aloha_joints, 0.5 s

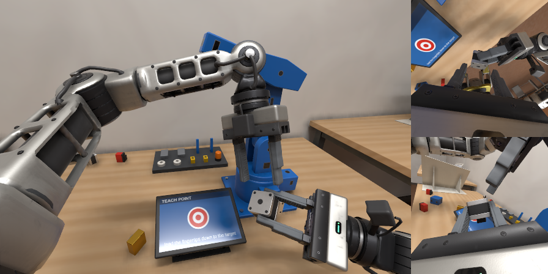R joints 89 28 -113 98 -145 -40 16, 388 104 179, -19 98 8, 86 13 49, 42. L joints 108 43 -90 95 -51 94 -130, 398 128 233, -26 -34 -90, -7 -93 37, 55. Torso joints 234. Base. Head 35 25. Camera 116 53 440, 74 52 -42, 57 -82 0
[1.891, 0.759, -1.569, 1.662, -0.890, 1.635, -2.276, 0.50, 1.556, 0.480, -1.966, 1.703, -2.526, -0.698, 0.287, 0.38, 0.234, 0.000, 0.000, 0.000, 0.611, 0.437]

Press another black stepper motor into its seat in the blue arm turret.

[1.833, 0.773, -1.614, 1.769, -0.946, 1.516, -2.248, 0.50, 1.551, 0.481, -1.965, 1.703, -2.526, -0.698, 0.284, 0.27, 0.236, 0.000, 0.000, 0.000, 0.610, 0.437]
